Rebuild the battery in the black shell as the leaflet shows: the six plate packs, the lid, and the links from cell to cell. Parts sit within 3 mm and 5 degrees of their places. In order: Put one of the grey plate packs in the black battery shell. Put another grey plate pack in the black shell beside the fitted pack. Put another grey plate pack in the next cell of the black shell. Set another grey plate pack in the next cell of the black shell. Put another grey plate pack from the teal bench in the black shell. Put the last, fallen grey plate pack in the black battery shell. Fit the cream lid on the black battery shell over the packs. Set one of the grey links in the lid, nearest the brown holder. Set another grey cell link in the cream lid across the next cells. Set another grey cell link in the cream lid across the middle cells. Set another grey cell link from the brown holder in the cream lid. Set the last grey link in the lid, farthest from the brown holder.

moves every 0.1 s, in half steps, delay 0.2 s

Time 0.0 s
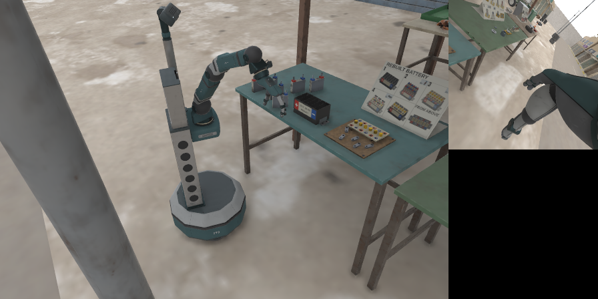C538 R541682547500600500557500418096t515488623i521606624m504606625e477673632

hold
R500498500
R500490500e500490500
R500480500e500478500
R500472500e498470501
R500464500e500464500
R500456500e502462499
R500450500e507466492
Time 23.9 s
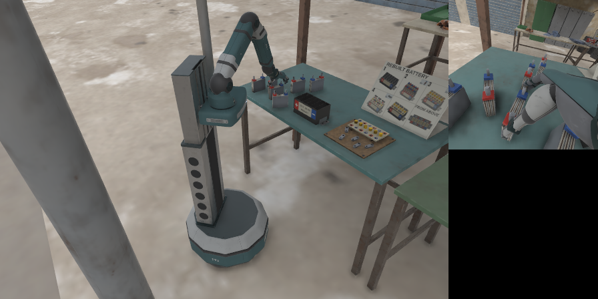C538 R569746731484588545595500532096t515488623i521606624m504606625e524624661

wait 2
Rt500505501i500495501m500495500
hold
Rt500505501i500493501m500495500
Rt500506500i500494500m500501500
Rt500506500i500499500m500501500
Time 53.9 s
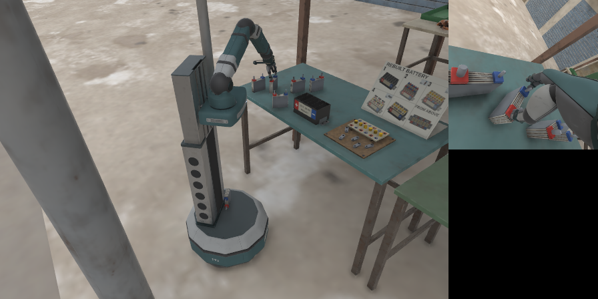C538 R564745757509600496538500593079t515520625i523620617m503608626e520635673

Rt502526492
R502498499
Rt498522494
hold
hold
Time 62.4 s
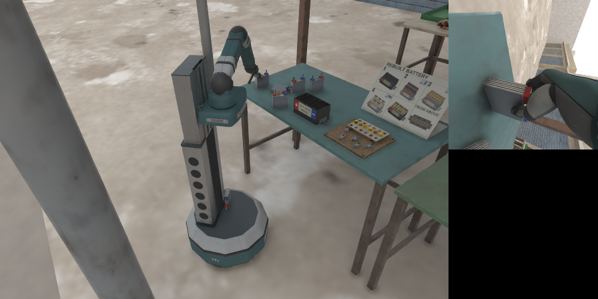C538 R548754778567567532457500590022t517527625i523564626m505564625e510647684

R502494503487524537500
R505492504487532544500
R506490505487538547500
R508492504491542546500
R507492502495546544500
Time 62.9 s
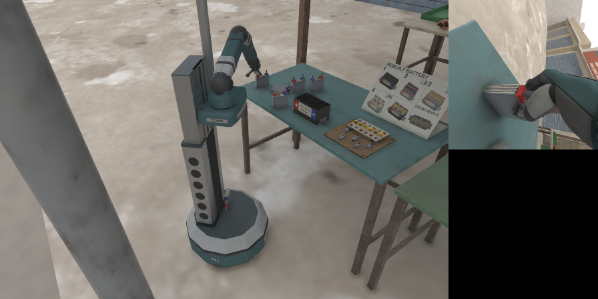C538 R548754778548587512477499597022t515527625i523563626m505565625e511646684

R507492502501548542500
R507492502504550539500
R507494500507550537500
R506494498510550535500t504529489i497480492
R505494496515552534500
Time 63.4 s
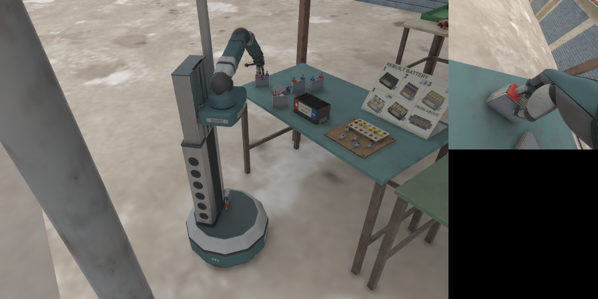C538 R549754779511599498522500597022t514527624i523563626m505565625e513649684

R505494496518552534500
R505496494521550532500
R504498492524548530500
R503498490528548529500t507529489
R503498490534546530500
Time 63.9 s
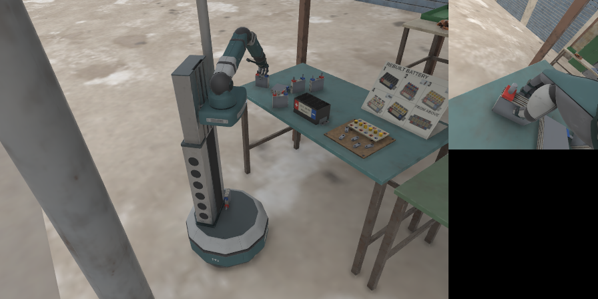C538 R550753778481596519569499573022t513527624i521563626m505566625e515648683

R503500490539542526500
R500502490542538527500
R499502491542532524500
R499502491541526519500
R500502493532518514500
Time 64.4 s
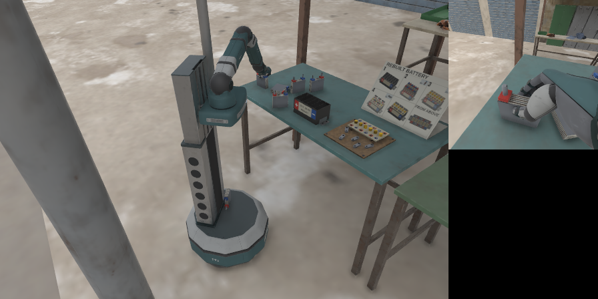C538 R550753778473578556590499544022t514527624i521563626m505565625e516647682

R499500496521510509500
R498500497511506505500
R499498498
hold
R499498498500500500500t508529489
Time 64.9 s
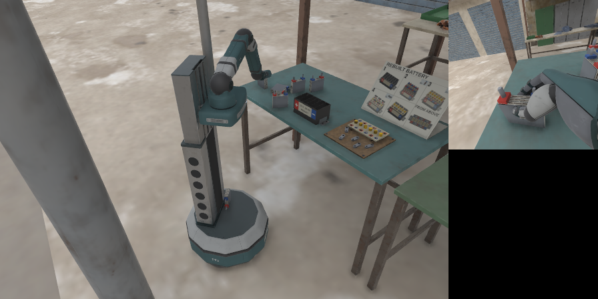C538 R550754777474561575594500533022t514527624i521563626m505566625e517650683

R497500500t506522493i499485495m500493498
Rt502508498i500495498m500497499
Rt499499500i500501500m500501500
Rt499497500i500503500m500503500
Rt500495500i500504500m500505500
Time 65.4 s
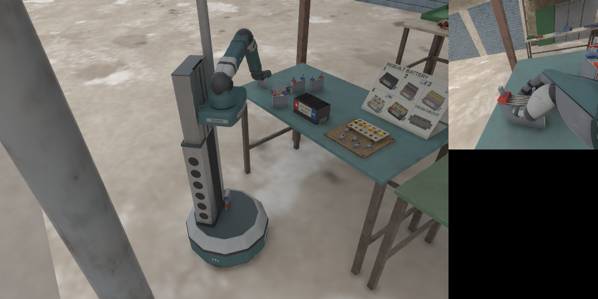C538 R550754778474561575594500533024t514526624i521565626m505566625e517650683

R500500500t501485500i500517499m500515500
Rt501476500i500529498m500530499
Rt501472500i500535498m500527501
Rt501478499m500522500
Rt500486498i500509499
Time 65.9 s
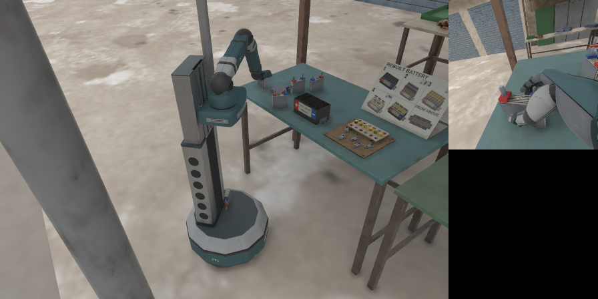C538 R550754778474561575594500533068t515507625i521590626m504591625e517650683

Rt500494498
hold
hold
hold
hold
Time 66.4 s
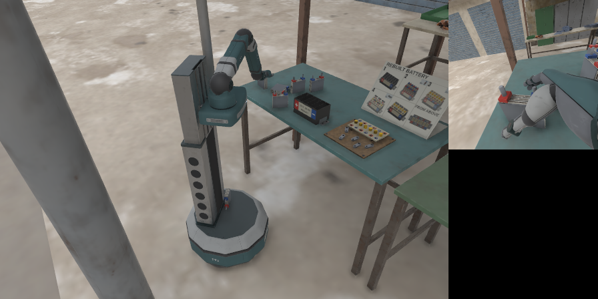C538 R550754778474561575594500533096t515488623i521606624m504606626e517650683

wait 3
R500496500
R499482498
R500464497
R511442495497500500500
R525426487492500496500
R553436474486502491500
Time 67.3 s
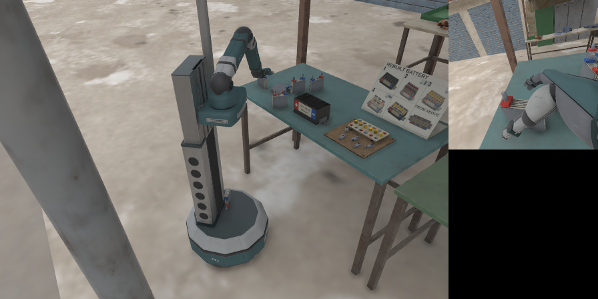C538 R551746777474562574594500533096t515488623i521606624m504606626e516644681

R580456461479502488500
R597474454473502487500
R607484449471500487500
R610490447470500490500
R611494446470498490500
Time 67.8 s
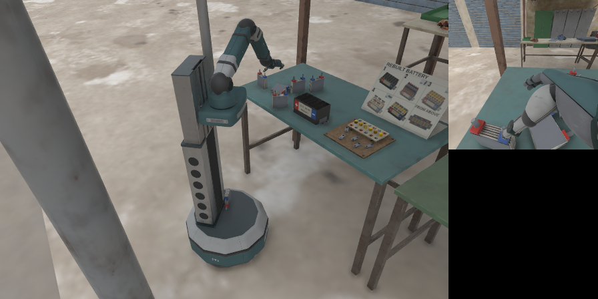C538 R570736768482576562595497532096t515488623i521606624m504606626e521635673

R611496446471498491500
R610496447472496493500
R595498453476496495500
R574502463480496497500
R547510476489498498500
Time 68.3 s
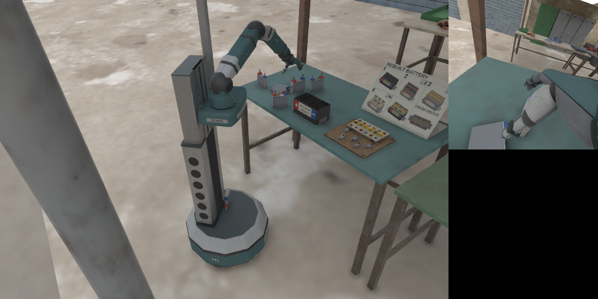C538 R599735753487591539594498535096t515488623i521606624m504606626e532637666

R521518487
R508512494499500498500
hold
hold
R500500500
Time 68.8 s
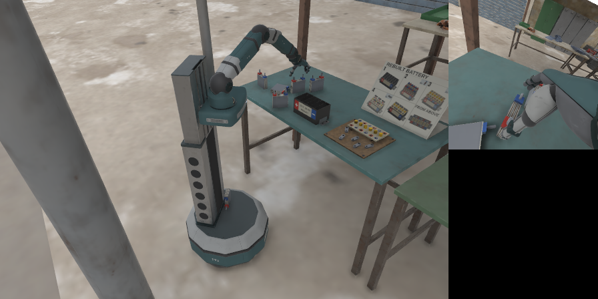C538 R608738748488594532593500537096t515488623i521606624m504606626e537642665

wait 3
R500502500
R502510499
R502522499
R503536500
R500544500
R500538500
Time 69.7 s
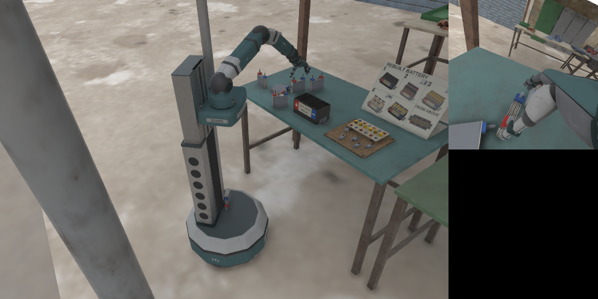C538 R608742748488594532593500537096t515488623i521606624m504606626e538645666

R500528500
R502514499
hold
hold
hold
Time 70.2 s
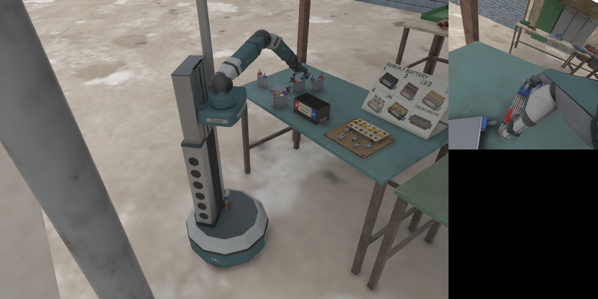C538 R608749748488594532593500537096t515488623i521606624m504606626e540649667

Rt500511502i500492502m500496500
Ri500491502
Rt500509501i500493501m500496500
Rt500502501i500501500m500495500
R500500500t500504501i500499500m499500500
Rt500510502i500496501m500499500
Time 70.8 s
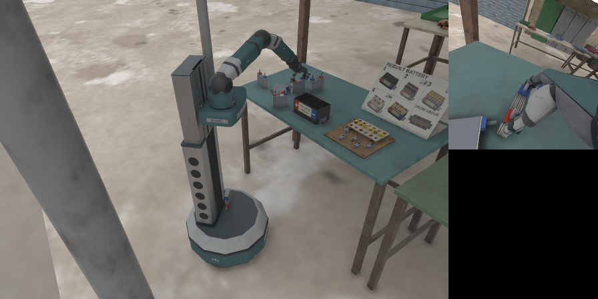C538 R608749748488594532593500537091t515494624i521599625m504602625e540649667

Rt500515502i500493501m500497500
Rt501516502i500492502m500495501
R500500500499498498500
R500500500495494496500
R501500502489488495500
R501500504482478493500t499514501
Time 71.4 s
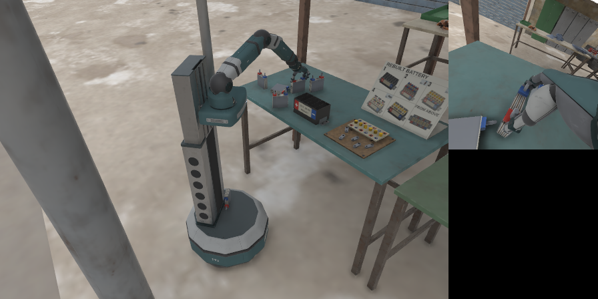C538 R608749748488594531593500538089t516496625i521599626m504602626e539649667

R498498507478468487500
R495498506477464485500
R494498505477462485500
R495498504478462484500t497512501i500490501
R495500504480462483500
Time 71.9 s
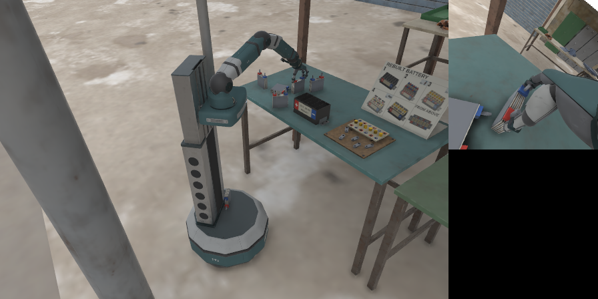C538 R608749749494600508577499563088t516497625i521600626m504601626e539651669

R494502505481462481500
R492502503483464480500
R494502502488472484500
R496502501492482489500
R497502502496490495500
